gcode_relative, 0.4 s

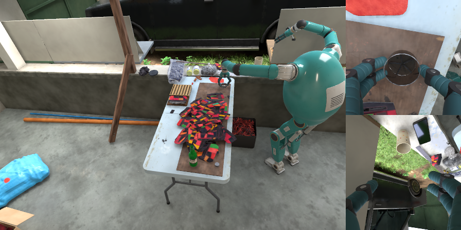R 523 -200 371, 67 10 -73, -15 99 0, 84, tips 0 -52 146, 12 49 147, -12 49 147. L 610 327 35, 1 0 -100, -55 -84 0, 50, tips 0 33 145, 12 -34 146, -12 -35 146. Base. Camera -903 1440 1312, 71 -25 -66, -42 -90 -11

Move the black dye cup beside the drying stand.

T1 G91 G1 X4.4 Y1.1 Z5.6 A-0.1 B-1.3 C0.2 S84.6
T2 G91 G1 X-0.3 Y-0.3 Z33.9 A0.0 B0.0 C0.0 S33.7
T2 M100 (thumb) 0.0 -1.0 0.3
T2 M100 (index) 0.0 3.3 -0.5
T2 M100 (middle) 0.0 3.1 -0.4
